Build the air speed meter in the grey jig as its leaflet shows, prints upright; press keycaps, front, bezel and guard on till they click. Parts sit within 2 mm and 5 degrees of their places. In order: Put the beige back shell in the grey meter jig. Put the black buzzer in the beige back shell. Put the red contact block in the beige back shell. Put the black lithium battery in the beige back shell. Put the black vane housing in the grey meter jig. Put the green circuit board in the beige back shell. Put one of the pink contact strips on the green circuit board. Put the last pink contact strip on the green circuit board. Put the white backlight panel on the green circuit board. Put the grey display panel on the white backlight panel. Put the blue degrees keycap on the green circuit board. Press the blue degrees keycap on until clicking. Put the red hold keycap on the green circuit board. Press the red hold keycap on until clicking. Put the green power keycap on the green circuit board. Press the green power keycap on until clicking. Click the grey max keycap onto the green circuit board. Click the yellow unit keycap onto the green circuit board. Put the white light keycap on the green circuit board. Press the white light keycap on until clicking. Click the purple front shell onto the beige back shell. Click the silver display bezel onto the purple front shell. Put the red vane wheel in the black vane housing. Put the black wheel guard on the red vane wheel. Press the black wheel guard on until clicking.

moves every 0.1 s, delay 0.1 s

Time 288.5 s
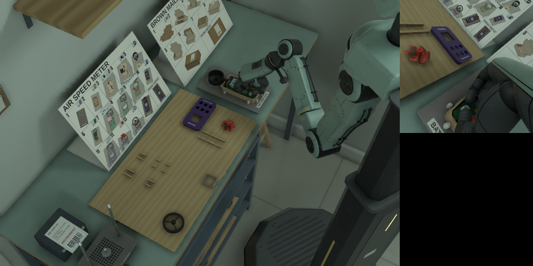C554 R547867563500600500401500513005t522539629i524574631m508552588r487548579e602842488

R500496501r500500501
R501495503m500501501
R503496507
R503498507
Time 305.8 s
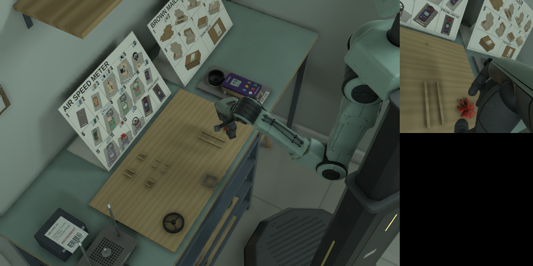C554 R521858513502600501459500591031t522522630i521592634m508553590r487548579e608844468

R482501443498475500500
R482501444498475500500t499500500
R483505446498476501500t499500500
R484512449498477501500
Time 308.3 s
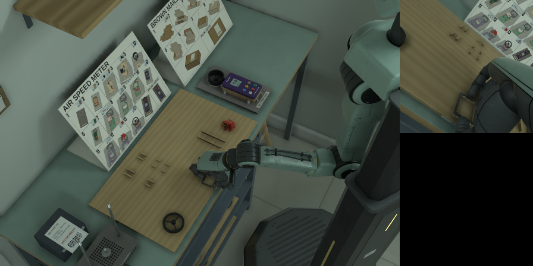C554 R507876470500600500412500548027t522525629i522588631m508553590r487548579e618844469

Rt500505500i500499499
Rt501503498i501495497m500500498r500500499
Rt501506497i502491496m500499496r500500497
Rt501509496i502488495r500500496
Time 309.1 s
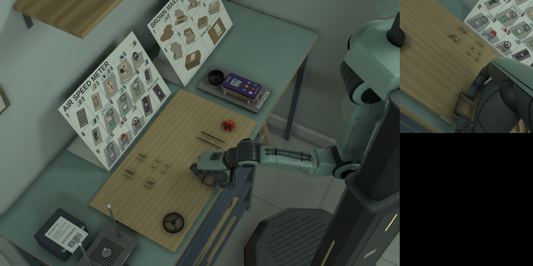C554 R507874470500600500412500548023t522527629i523585631m508552583r487548574e617844469

R503472513m500500496r500501497
R507476528
R511483544500501500500m500500497r500501497
R512491550
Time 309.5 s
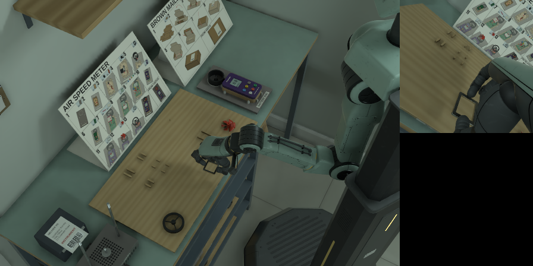C554 R510864480500600500412500548023t522527629i523585631m508552579r487549571e616844469

R512497550500501500500m500501498r500501498
R512500549
R512500549501502500500m500502499r500502499
R511500549
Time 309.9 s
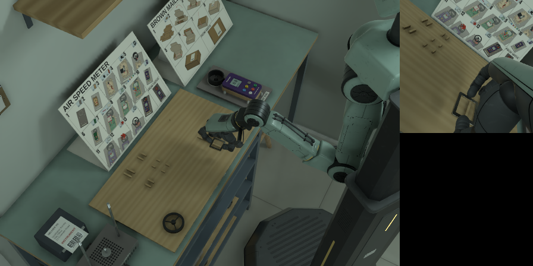C554 R515862502500600499413500549023t522527629i523585631m508553576r487550568e616844466

R512500550501502499500
R512501550501502499500
R513501553
R514500557501502500500
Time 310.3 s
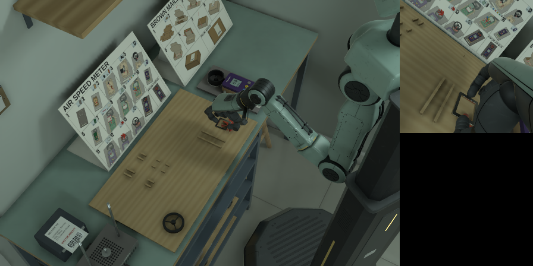C554 R521862524500600499414500551024t522527629i523585631m508554576r487552568e611844467

R514499558
R514500559501502500500
R514500559
R514500558501502499500
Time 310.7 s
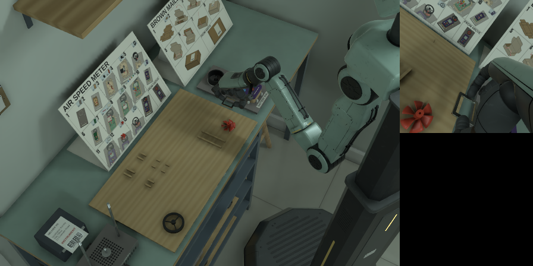C554 R527862551499600499415500553024t522527629i523585631m508554576r487552568e603843476

R513500553
R511500545
R507503533501501500500
R504506520
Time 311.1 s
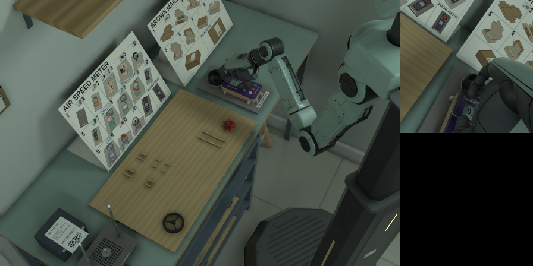C554 R533862573500600499416500554024t522527629i523585631m508554576r487552568e597841490

R502505509501501500500
R501502503
hold
hold
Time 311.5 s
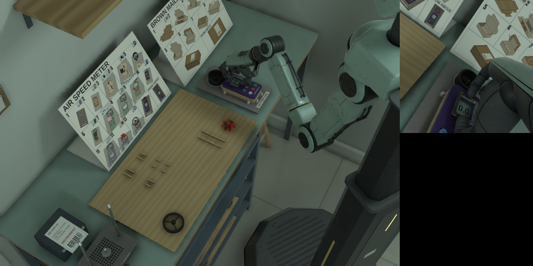C554 R534864577500600499416500555024t522527629i523585631m508554576r487552568e596840493

R500502500499501500500
R500504500498501500500t501513496i501486495
R500504500t501514496
R500502500t501514495i502486495
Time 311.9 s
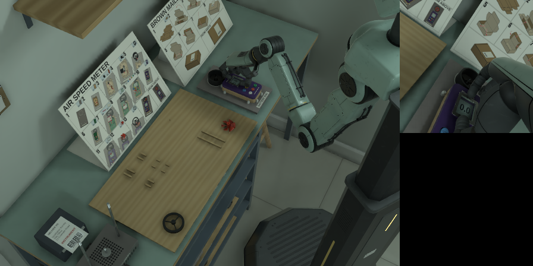C554 R534865577500600498417501555024t522527629i523585631m508554576r487552568e596840493

R500501500
R501501500
R500502500
hold
R500502499499500499500
hold
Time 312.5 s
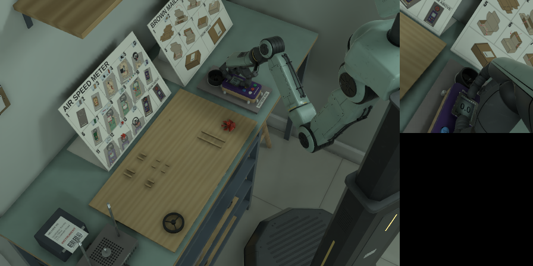C554 R534866577500600498417501556023t523527629i523584631m508554576r487552568e597840493

hold
hold
R500504500
R500505500
R500507499
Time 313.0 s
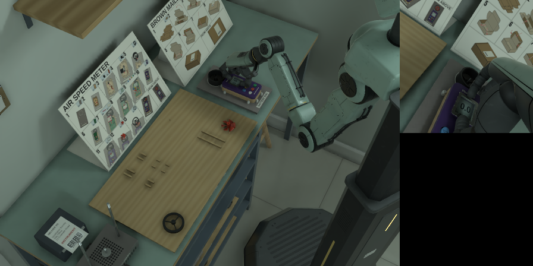C554 R534866577500600497417501556024t523527629i523584631m508554576r487552568e596840494

R500510499
R500512500
R500515500
hold
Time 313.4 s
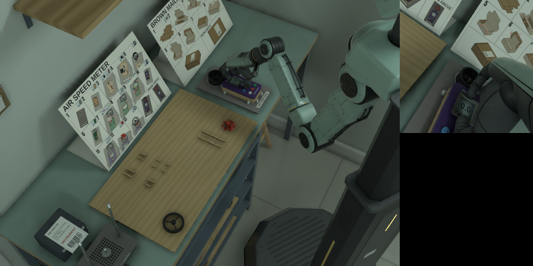C554 R534866577500600498417501556024t523527629i523585630m508554576r487552568e597840493

hold
R500508499
R500504499
R500502499
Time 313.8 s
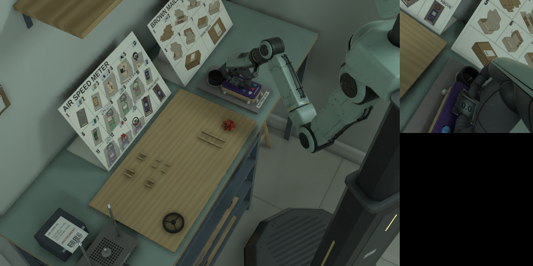C554 R534867577500600498417501556024t523527628i523584629m508554576r487552568e597840493

R500500499
hold
hold
R500501500
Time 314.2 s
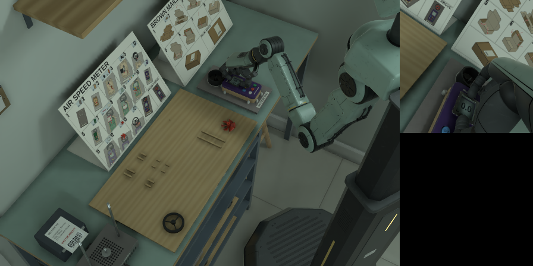C554 R534866577500600497417502556023t523527629i523584630m508554576r487552568e596840493

hold
hold
R500501500498497501500
R499500501496495502500
R500501501497496501500
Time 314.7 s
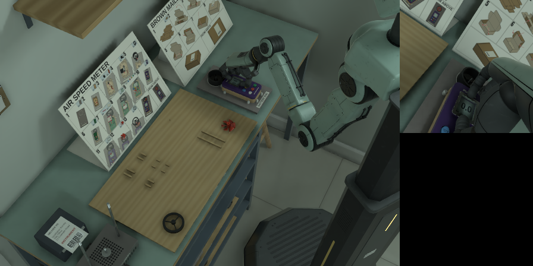C554 R534866577499600495415502553023t522527629i523584630m508554576r487552568e596840494

R500502501
hold
R499501500
R499501500
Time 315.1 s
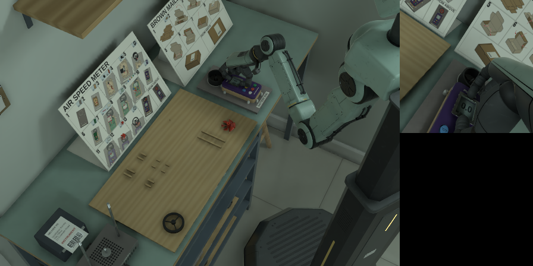C554 R534867577499600493414503551023t522527629i523584630m508554576r487552568e596839496

R499501499
hold
R500501499
hold
R501501500
R500502500
R499503500
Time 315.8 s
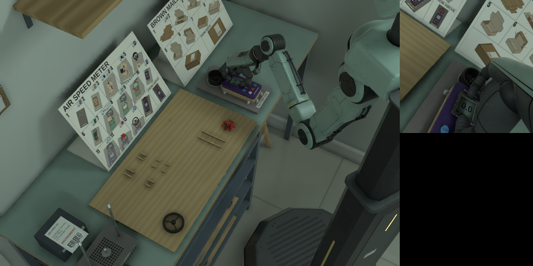C554 R534867576499600493414502551023t522527629i523584630m508554576r487552568e596839496

R499506500
R500510500
R500513500
R500515500
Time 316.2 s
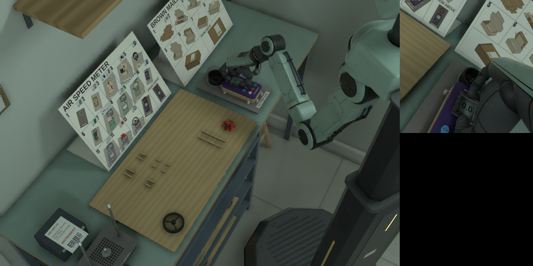C554 R534867577498600494414502551023t522527629i523584630m508554576r487552568e596839496

R499516500
R499515500
R499511500
R500506500
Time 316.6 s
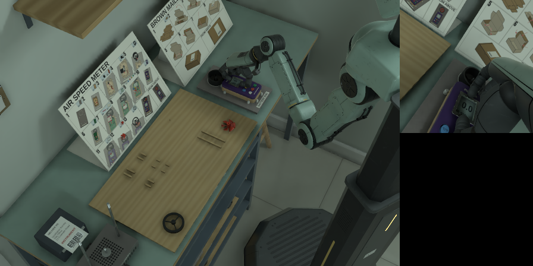C554 R534867577499600493414503551023t522527629i523584629m508554576r487552568e596839496

R500503500
R500501500
R500500500
Rt501513496i502488496
Rt500510497i501490497m500499501
Rt500506498i500493499m500499502r500499502
Rt500504498i500496499
Rt500501500i500499500m500501500r500500501
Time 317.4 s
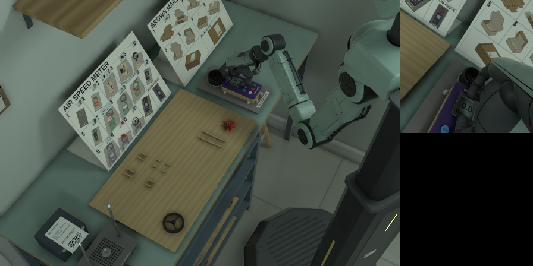C554 R534867577499600493414503551023t522527629i523584630m508554577r487552568e596839496

Rt501500500i501500500m500501498r500501498
Rt500499500i500501500r500501498
Rt500498500m500500499
Ri500501500
Rt500496500i500504500
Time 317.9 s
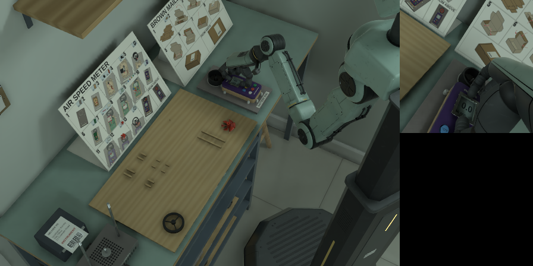C554 R534867577499600493414503551025t522526629i523585630m508554576r487552567e596839496

Rt500495500i500505500
Rt499495500i499505500
Rt499496501
hold
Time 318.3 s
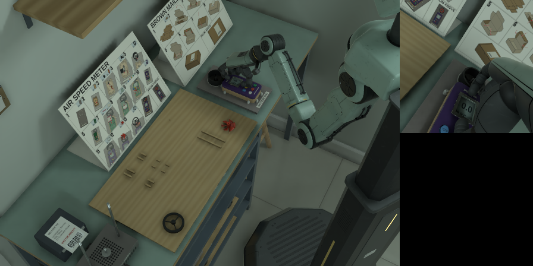C554 R534867577499600493414503551031t522522629i523589630m508554576r487552567e596839496

R500498500
R500495500i500499500
R500492500t500501500m500499502r500499502
R500492500t500503499m500499506r500498506
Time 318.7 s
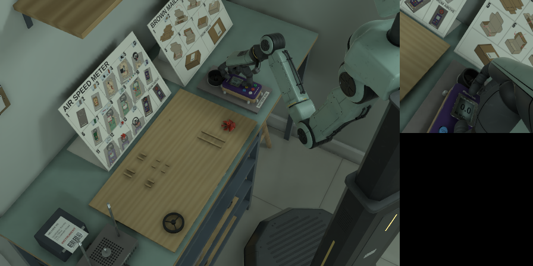C554 R534865577499600493414503551034t522519630i522590630m508554576r487552567e596839496

R500495500m500500507r500499506
Rm500500507r500499507
Ri500500501m500500506r500499506
Rm500499506r500498505
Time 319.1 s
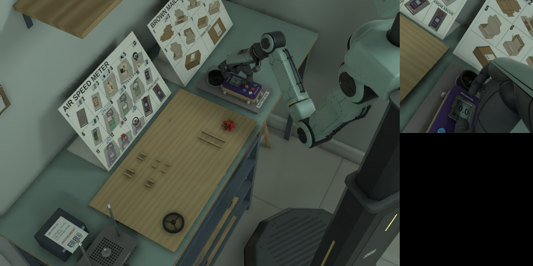C554 R534864577499600493414503551030t522523629i522589630m508553584r487550576e596839497

R499500498t500501500i500499501r500499503
R498498491500498500500t500505500i500495500
R497497483501495500500t501508500i501492500
R495498472501491500500t501510500i501490500
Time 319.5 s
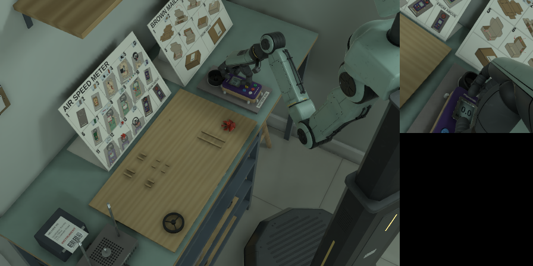C554 R533863574499600493413502549025t522526629i522586631m508553589r487548580e596839496

R493499462501487500500t501508500i501495500
R491500455502485500500t500502500i500499500
R490500451502484500500t500500498i501494497m500500499r500500499
R490500449501484500500t500495500i500498500m500500501r500500501
